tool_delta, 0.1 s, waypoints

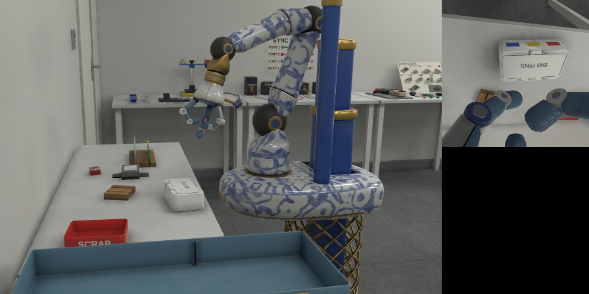R -59 267 1336, -26 94 -21, -17 -26 -95, 9, tips 0 0 147, 16 9 108, -16 9 108. Base. Camera 451, 0 22 97, 100 -1 0

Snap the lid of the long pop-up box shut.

R500500498498499500501t500500500i500500500m500500500 B500500500
